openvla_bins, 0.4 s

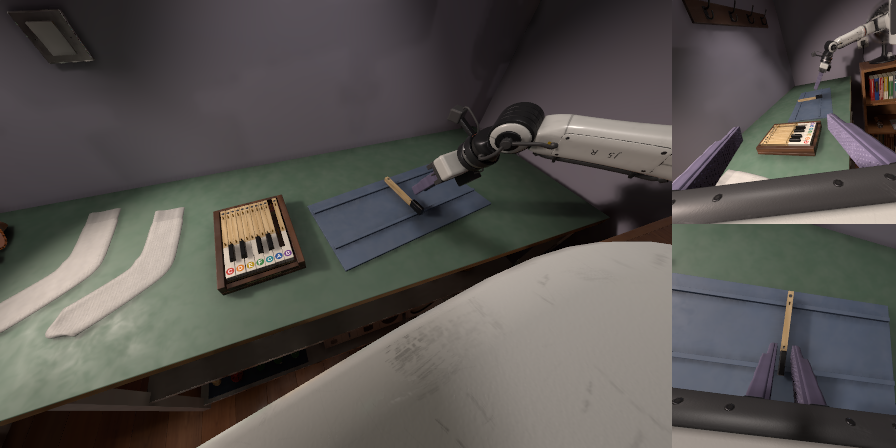R 234 -100 610, -22 21 95, 89 -35 29, 21. L -458 93 239, 71 -46 54, 68 64 -36, 128. Base. Head -27 50. Camera 503, 0 -64 -77

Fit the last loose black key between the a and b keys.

131 131 133 128 127 128 42 128 128 128 128 128 128 255 128 128 128 128 128
